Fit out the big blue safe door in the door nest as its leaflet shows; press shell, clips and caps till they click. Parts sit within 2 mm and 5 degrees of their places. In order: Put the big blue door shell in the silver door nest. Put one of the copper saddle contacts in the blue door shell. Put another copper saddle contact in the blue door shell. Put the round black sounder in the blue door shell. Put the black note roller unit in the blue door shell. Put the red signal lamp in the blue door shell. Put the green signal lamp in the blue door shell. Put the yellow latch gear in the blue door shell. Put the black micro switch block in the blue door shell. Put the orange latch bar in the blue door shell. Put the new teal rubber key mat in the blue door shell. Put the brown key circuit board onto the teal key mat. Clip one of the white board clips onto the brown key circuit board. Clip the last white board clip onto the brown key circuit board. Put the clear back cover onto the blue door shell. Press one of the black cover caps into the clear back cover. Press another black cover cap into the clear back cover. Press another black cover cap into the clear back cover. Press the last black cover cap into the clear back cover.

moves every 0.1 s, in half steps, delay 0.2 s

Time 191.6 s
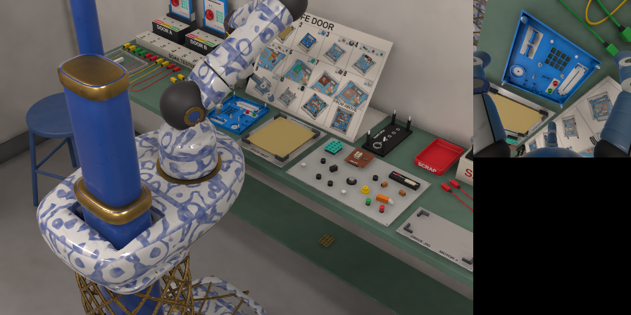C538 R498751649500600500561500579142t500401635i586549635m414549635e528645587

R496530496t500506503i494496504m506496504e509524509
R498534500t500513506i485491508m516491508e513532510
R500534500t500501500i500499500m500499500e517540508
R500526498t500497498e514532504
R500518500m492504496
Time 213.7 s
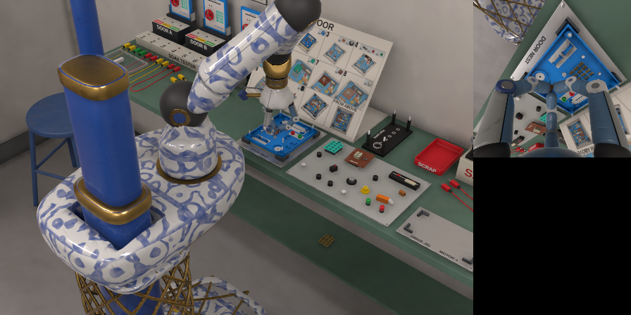C538 R522748606501600499557500582009t500488632i510506633m488506633e529630548

R482522512
R496514502
R500506500500500500500
hold
hold
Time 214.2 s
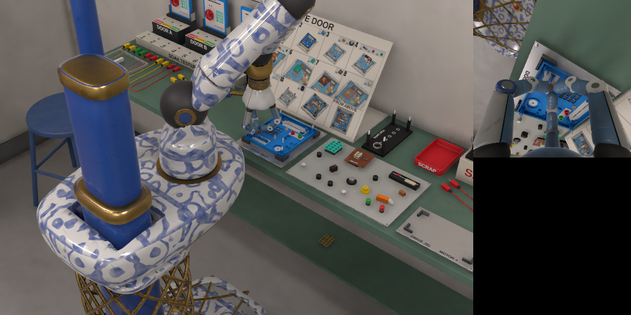C538 R512753612500600500568500573009t500488633i510506633m489507633e529631560

hold
R498502500
R498504500
R500508500
R500510500
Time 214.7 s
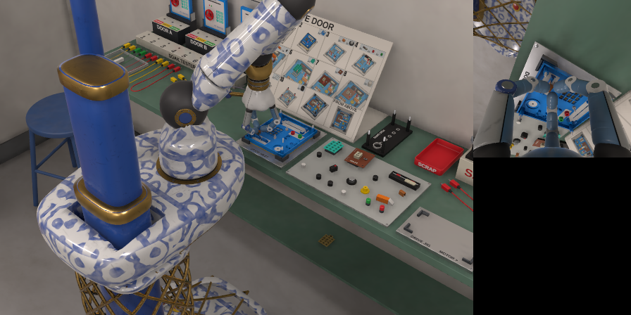C538 R512754612500600500568500573009t500488633i510505633m489507633e529631560

R500512500
R500510500e512516499
R500510500e519520494
R500510500e517520496
Rt500503498i495496496m505497496e510510499
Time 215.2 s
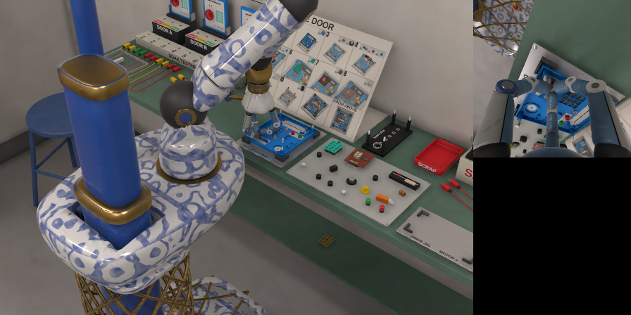C538 R512757612500600500568500573009t500488633i510505633m489507633e530633562

hold
R500500500
hold
hold
hold
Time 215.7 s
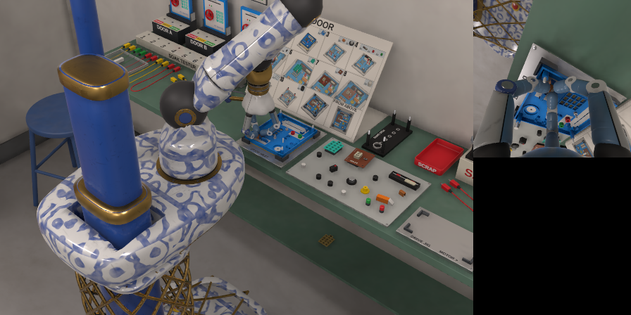C538 R512758612500600500568500573009t500488633i510506633m489507633e533636561

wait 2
R500498500t500502499i498498498m502498498
R500498498502500500500t500501500i499500500m501500500
R500498498t500499500i501501500m499501500
R500496500t500498500i502501500m498501500
R500492500t500497500i503501500m497502500
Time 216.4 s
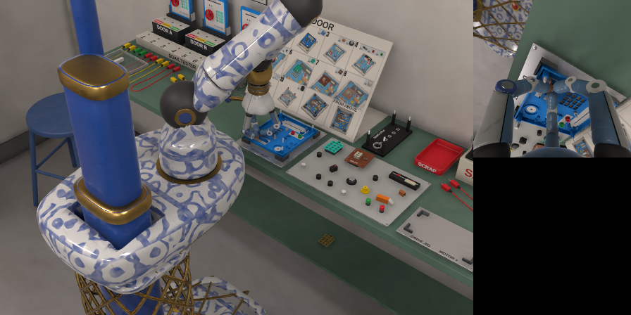C538 R512757612500600500568500573009t500488633i510506633m489507633e533636561

R502486498t500493500i507504500m494503500
R511476491500502500500
R528466481
R554470464500504500500
R580484449500504500500i501501499
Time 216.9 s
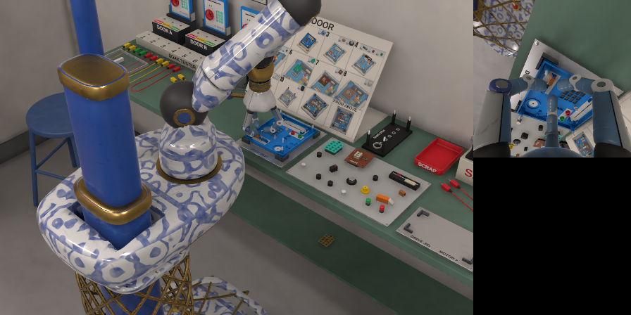C538 R514753611500600501569500572022t500481633i516509633m483510632e531634558

R596496439500504500500
R600498433498504500500
R600500433498506500500
R602500433
R602500433500506498500
